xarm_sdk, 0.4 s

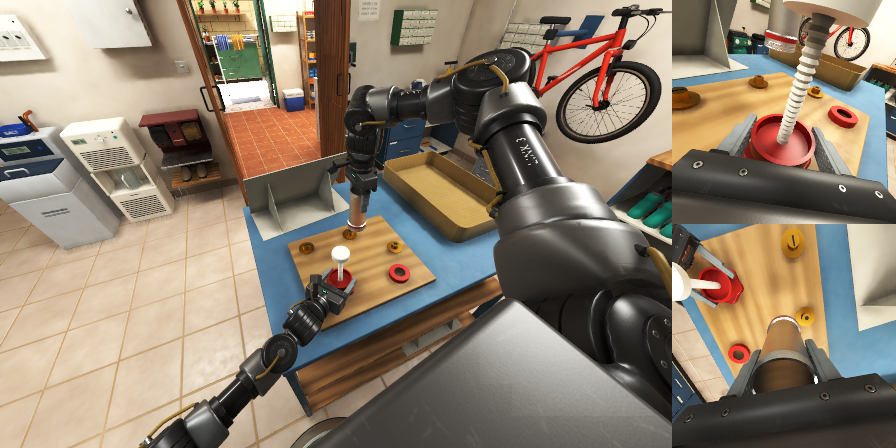R 586 -391 1055, 1 0 -100, 99 -11 1, 58. L 472 -265 888, 49 -84 -25, -86 -50 0, 73. Base. Camera 122 -42 1507, 63 -36 -69, -50 -87 0
right.set_servo_cartesian([585.7, -391.5, 1055.1, 179.6, 0.1, 83.5])
right.set_gripper_position(446)
left.set_servo_cartesian([472.3, -264.9, 888.2, -179.9, -75.3, -59.8])
left.set_gripper_position(566)
base.move(0.0, 0.0, 0.0)

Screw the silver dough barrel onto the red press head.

right.set_servo_cartesian([542.8, -325.8, 1108.5, 180.3, 0.0, 125.0])
right.set_gripper_position(368)
left.set_servo_cartesian([472.1, -264.6, 888.4, -179.9, -75.3, -59.9])
left.set_gripper_position(490)
base.move(0.2, 0.0, 0.0)
